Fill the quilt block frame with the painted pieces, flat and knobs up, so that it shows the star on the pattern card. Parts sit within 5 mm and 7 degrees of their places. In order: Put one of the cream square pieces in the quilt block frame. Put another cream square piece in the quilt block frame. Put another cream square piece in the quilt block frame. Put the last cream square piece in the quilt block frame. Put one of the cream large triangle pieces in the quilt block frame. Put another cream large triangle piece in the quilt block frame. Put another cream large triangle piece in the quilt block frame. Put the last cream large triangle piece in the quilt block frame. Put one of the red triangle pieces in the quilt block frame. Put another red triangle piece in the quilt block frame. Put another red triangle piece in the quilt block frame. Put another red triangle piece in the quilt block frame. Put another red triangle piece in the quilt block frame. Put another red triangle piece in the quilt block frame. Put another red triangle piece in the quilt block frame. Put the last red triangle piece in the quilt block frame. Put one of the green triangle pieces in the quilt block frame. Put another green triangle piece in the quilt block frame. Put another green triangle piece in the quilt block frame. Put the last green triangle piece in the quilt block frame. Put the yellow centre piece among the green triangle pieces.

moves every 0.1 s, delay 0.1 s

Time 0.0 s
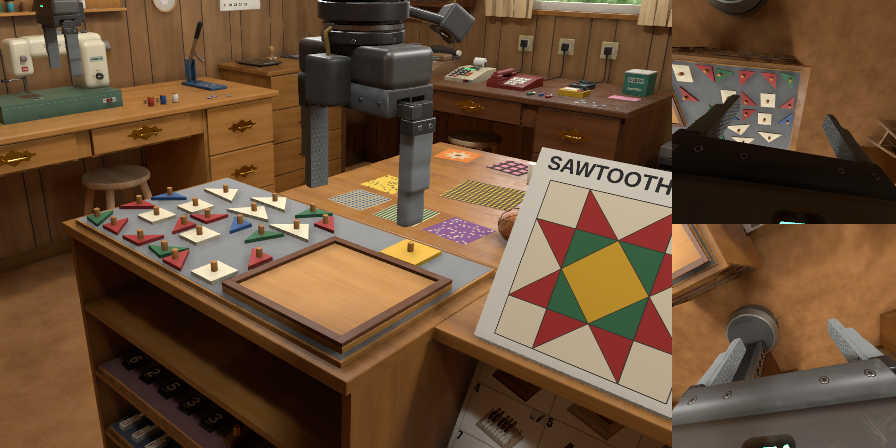C522 R507545378500600500562500422110e470463327 L374545559500600500438500578110e320464526

hold
R500499500
R500497500
R500494500e500494500 Le499497503
R500492500e501491500 Le499495505
R500489500e501488499 L500501500e499493506
R499487500e500487500 Le499494506
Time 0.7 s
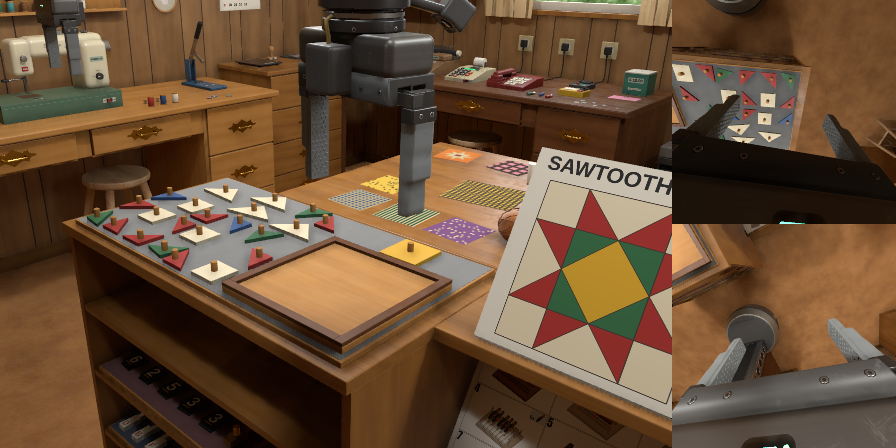C522 R507542378500600500562500422110e470461327 L374545559500600500438500578110e319463527

R500484500e500484500 Le498492507
R500482500e500482500 Le498491508
R500480500e500480500 Le499489509
R500478500e500478500 Le499489509
R500477500e500477500 Le500488509
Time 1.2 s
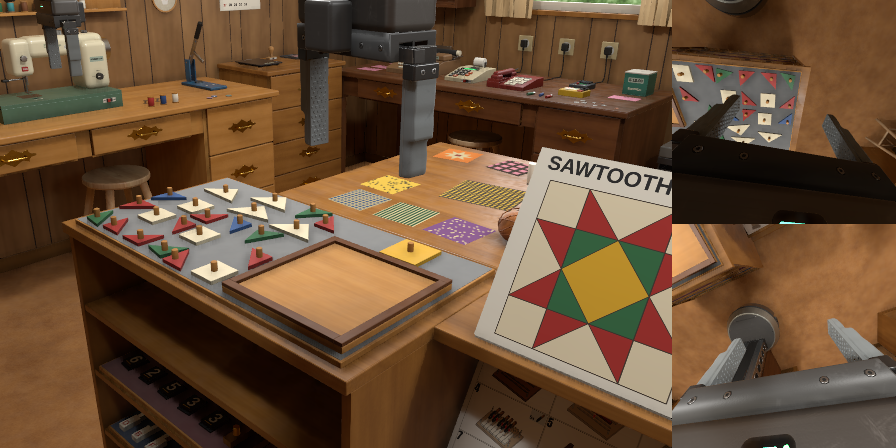C522 R507534378500600500562500422110e470453327 L374545559500600500438500578110e319459530

R500476499e500477500 Le500489509
R500476500e499477500 Le500489509
R500475500e499476500 Le501489509
R500475500e499476500 Le501488509
R499475500e500476500 Le502488508
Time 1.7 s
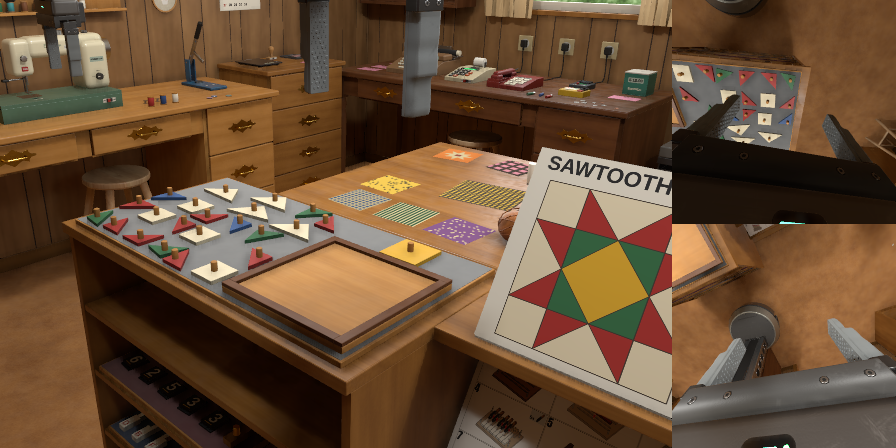C522 R507522378500600500562500422110e470442327 L374545559500600500438500578110e319454535

R500476500e500476500 Le502488508
R500478500e500477500 Le502488508
R500480499e501478500 Le502489508
R500481500e502479499 Le503489508
R500483500e501482499 L500499500e502490506
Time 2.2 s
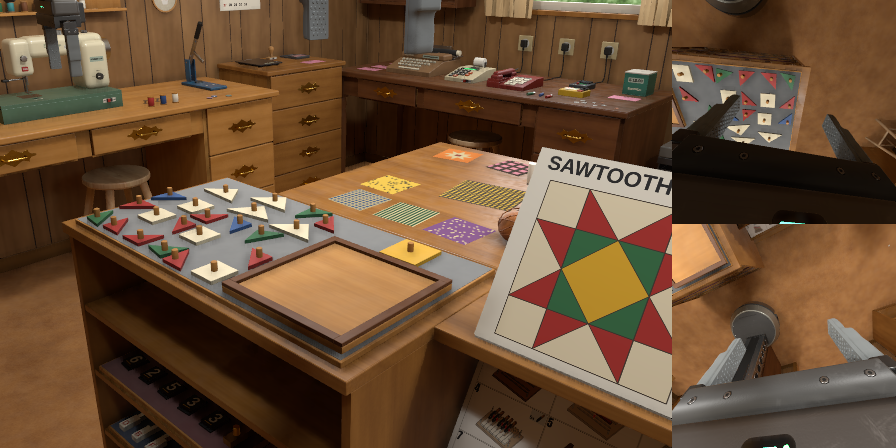C522 R507510378500600500562500422110e470429327 L374545559500600500438500578110e321447539

R500486500e501485500 L500499500e502492505
R500489499e500488500 Le501494503
R500490500e500490500
R500493500e500494500
hold
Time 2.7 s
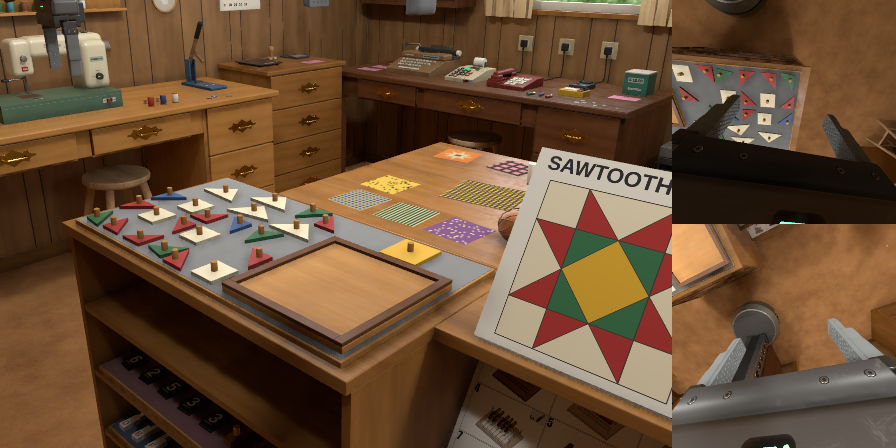C522 R507505378500600500562500422110e470424327 L374545559500600500438500578110e322444541

hold
hold
B501500499
B504500491
R500499500 L500499500 B509500479
R501500499 L502499500 B515500465
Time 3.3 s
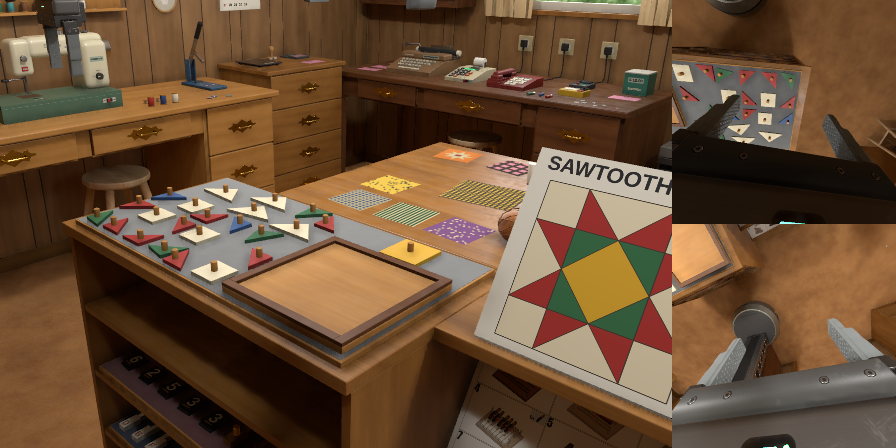C522 R507505377501600500562500421110e470423326 L375545559500600500438500579110e324444542

B520499453
L505500500 B525499441
L504500499 B529498433
R501500498 B532498427
B534498422
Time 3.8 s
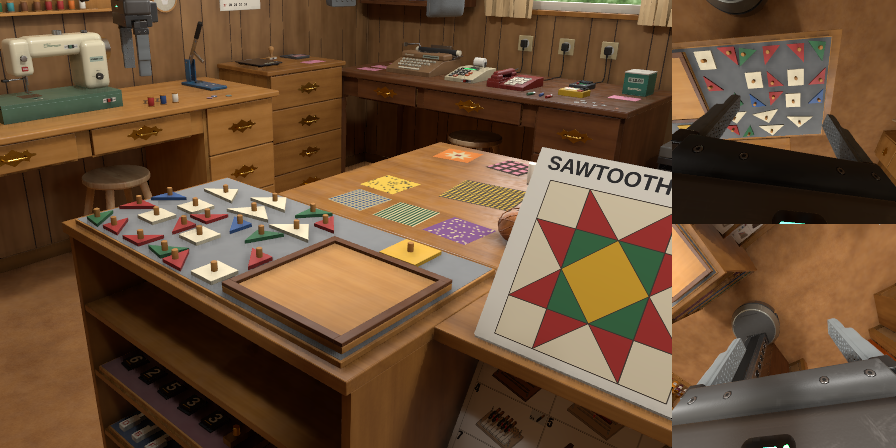C522 R510505357500600500547500412110e465423313 L413545559500600500453500588110e359444551

B535497421
B535497420
L501499499 B533498424
B531498432
B527498438
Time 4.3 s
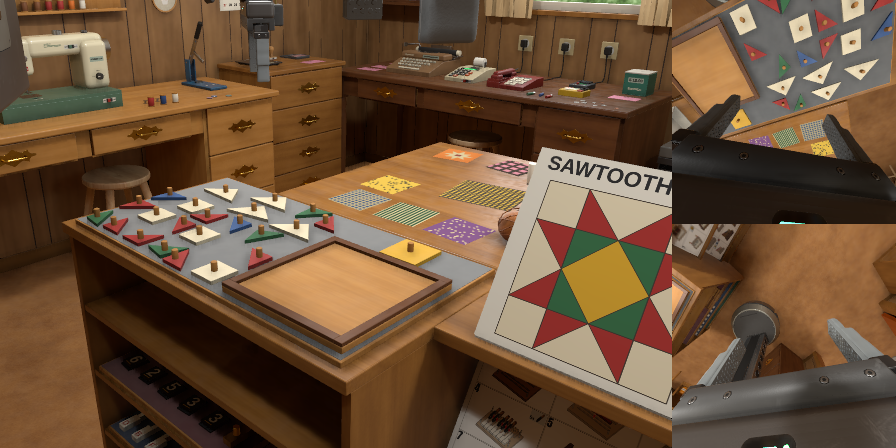C522 R508505321500600500518500402110e450423292 L477545543500600500482500598110e428444551

B523499447
R498499501 L497500501 B517499460
B512499473
R498499502 L497500502 B506499486
R499499503 L497499502
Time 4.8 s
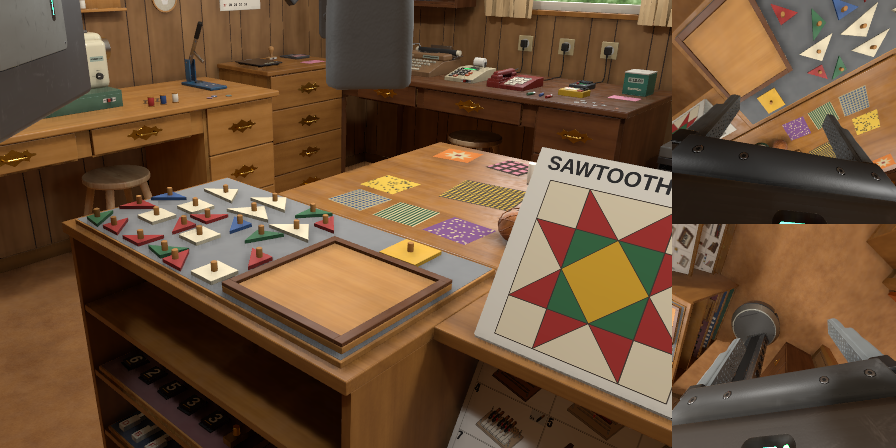C522 R503505304500600500503500400110e442423285 L505545529500600500497500600110e453444546

hold
hold
hold
hold
L490506506500507500460
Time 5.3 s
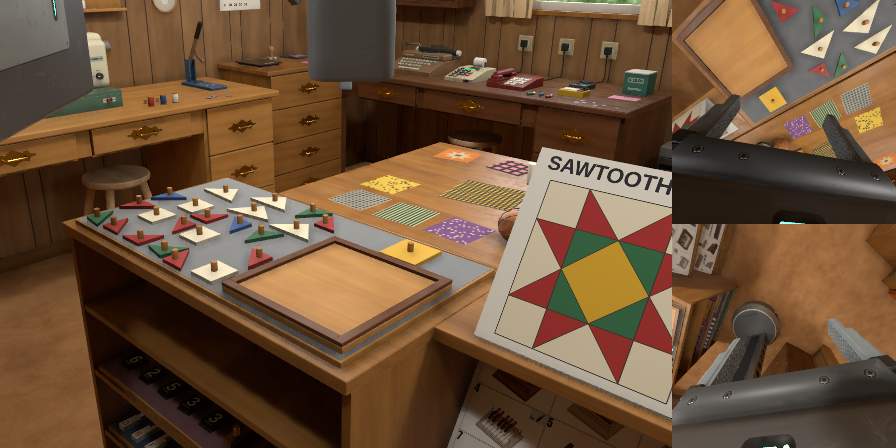C522 R502505305500600500503500400110e442423286 L505545529500600500497500600110e453444546

L478514515500513500460
L464522526500518500460
L457526531500519500460
L453529533500519500460
L453530533500519500460
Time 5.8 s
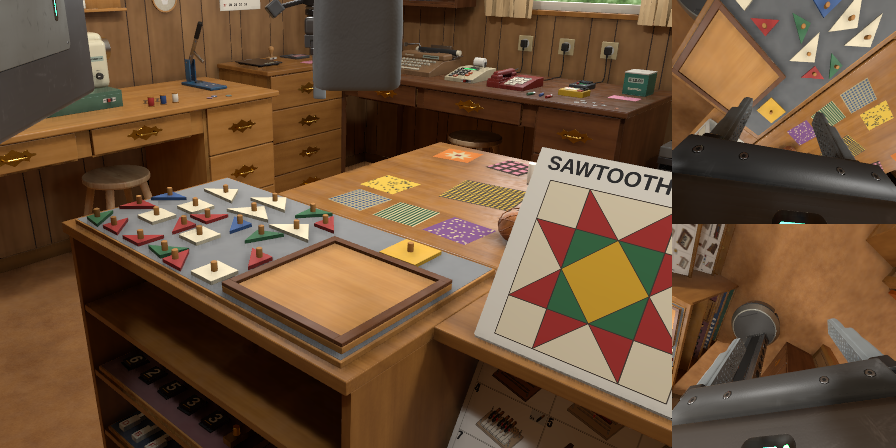C522 R502505304500600500503500400110e442423285 L494552537500600500518500598073e444449554

L454530532500518500474
L455530532501518500500
L455531531501519500500e456529517
L454531531501519501500e461518511
L454531531500519501500e470504504
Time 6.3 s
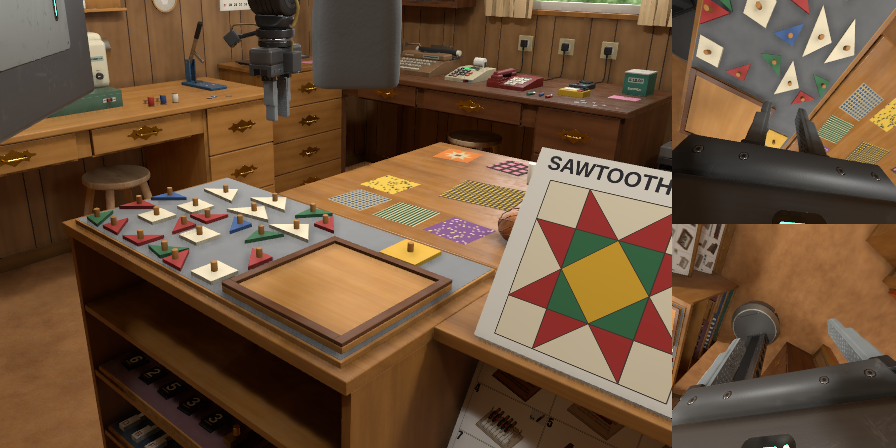C522 R502505304500600500503500400110e442423285 L472567553501600500547500588032e422464566

L455532532501519500500e479495500
L455533533501519500500
L455532531501518500500
L455533531500518500500
L455535531500519500500
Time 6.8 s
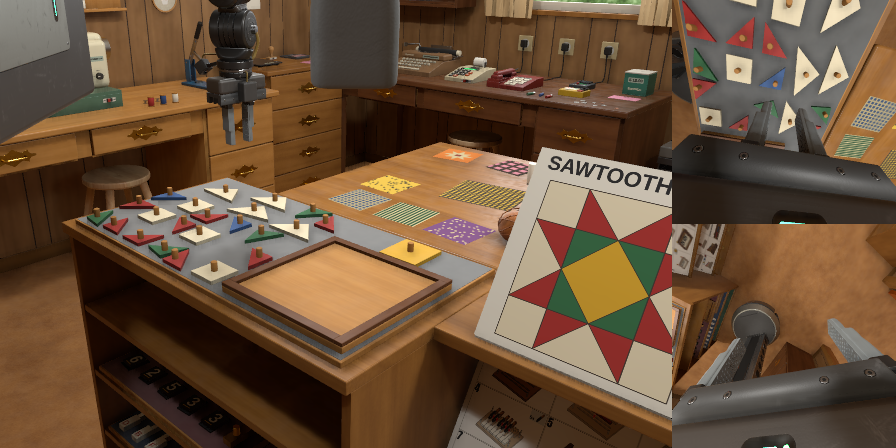C522 R502505304500600500503500400110e442423285 L451583567500600500572500569032e412464567

L457537531500519500500
L458539530501519500500
L461542527501519500500
L465543524501519500500
L475538517500516500500
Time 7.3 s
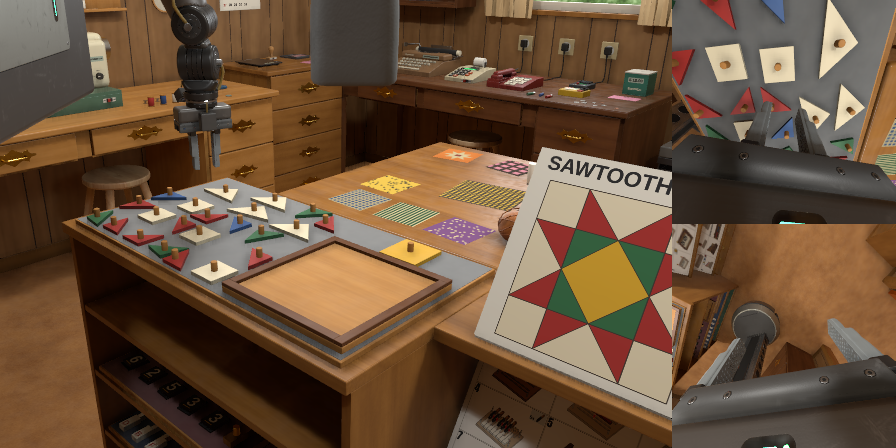C522 R502505305500600500503500400110e442423286 L430601582500600500590500543032e410473569

L484532511500513500500
L493518505
L498508501501503500500
hold
hold
